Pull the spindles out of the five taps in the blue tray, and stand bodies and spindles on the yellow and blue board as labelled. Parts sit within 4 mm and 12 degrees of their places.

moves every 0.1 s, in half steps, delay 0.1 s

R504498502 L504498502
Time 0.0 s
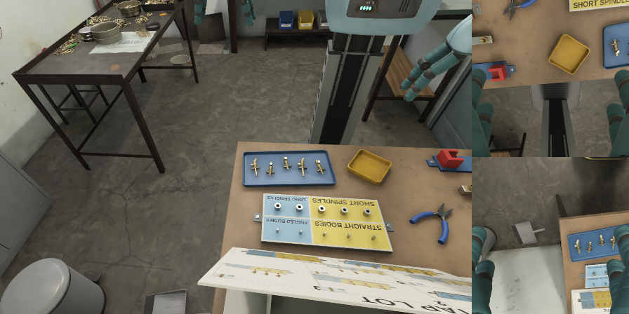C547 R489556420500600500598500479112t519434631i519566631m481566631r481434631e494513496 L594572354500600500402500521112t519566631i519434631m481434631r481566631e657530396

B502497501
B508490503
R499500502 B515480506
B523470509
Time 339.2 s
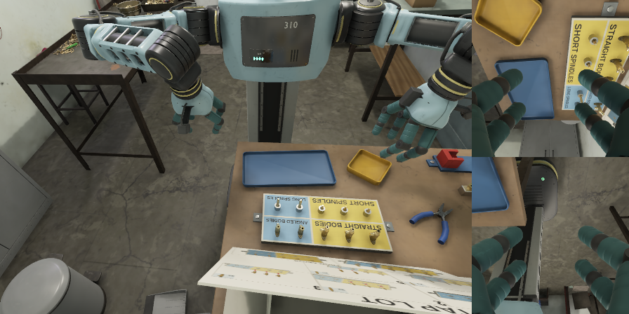C547 R474598371504594534401500511050t518467631i519533631m481533631r481467631e416557404 L575597347472596504489501401049t519533631i519467631m481467631r481533631e639569398

hold
hold
hold
hold
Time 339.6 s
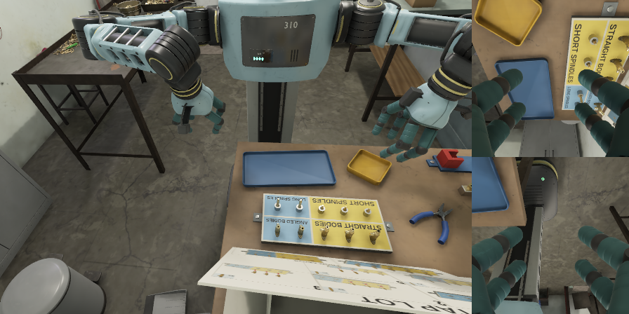C547 R474598371504594534401500511050t518467631i519533631m481533631r481467631e416557404 L575597347472596504489501401049t519533631i519467631m481467631r481533631e639569398

done
